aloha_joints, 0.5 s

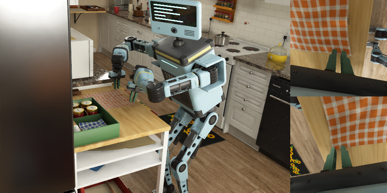R joints 112 85 -99 134 -99 82 140, 336 -372 30, 0 0 -100, 100 -1 0, 13. L joints 100 -5 -90 105 63 -96 3, 345 -119 31, 22 -6 -97, -94 26 -23, 12. Torso joints 424. Base. Camera 1272 1506 848, -49 -78 -39, -86 51 6
[1.737, -0.091, -1.565, 1.835, 1.095, -1.682, 0.051, 0.11, 1.947, 1.486, -1.731, 2.330, -1.723, 1.423, 2.436, 0.12, 0.424, 0.000, 0.000, 0.000]

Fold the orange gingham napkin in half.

[1.750, -0.114, -1.448, 1.497, 1.246, -1.691, -0.099, 0.33, 1.953, 1.302, -1.664, 2.079, -1.650, 1.459, 2.370, 0.32, 0.424, 0.000, 0.000, 0.000]
